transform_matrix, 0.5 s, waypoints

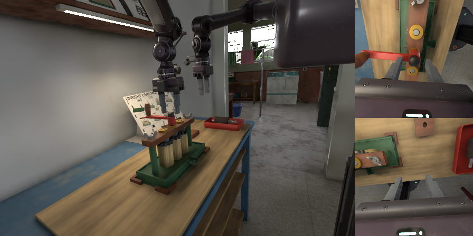R 431 -226 273, -2 0 -100, -6 -100 0, 50. L 475 10 236, 0 0 -100, -100 3 0, 50. Base. Camera 119 543 376, 51 -82 -26, -86 -50 -8
right matrix: 0.998 -0.059 -0.022 0.431 -0.059 -0.998 -0.003 -0.226 -0.022 0.004 -1.000 0.273; gripper: 0.050
left matrix: -0.026 -1.000 -0.004 0.475 -1.000 0.026 0.004 0.010 -0.004 0.004 -1.000 0.236; gripper: 0.050
base: 0.000 0.000 0.000

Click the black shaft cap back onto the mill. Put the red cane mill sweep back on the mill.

right matrix: 0.998 -0.059 -0.021 0.430 -0.059 -0.998 -0.003 -0.226 -0.021 0.004 -1.000 0.273
left matrix: -0.027 -1.000 -0.004 0.462 -1.000 0.027 0.002 0.079 -0.002 0.004 -1.000 0.274
